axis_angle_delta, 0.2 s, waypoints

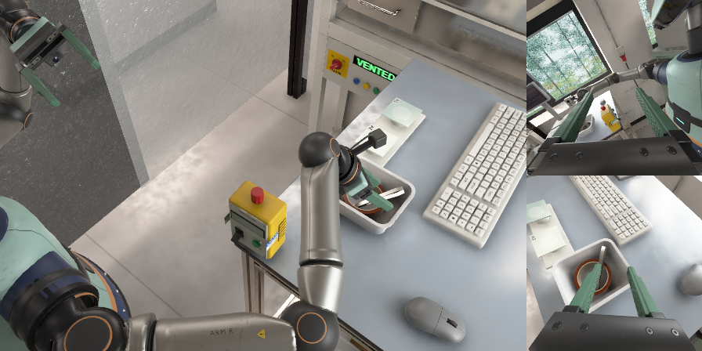R 610 -373 1104, 53 -36 -76, -57 -82 -1, 49. L 301 84 1353, -16 -98 -7, -91 17 -39, 80. Camera 23 -551 1888, 48 39 -79, 63 -77 0

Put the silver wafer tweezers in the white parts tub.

right position: -3.0 -2.7 3.1; rotation: -0.07 -0.03 -1.00 2.5; gripper: 8.0
left position: 0.0 0.0 0.0
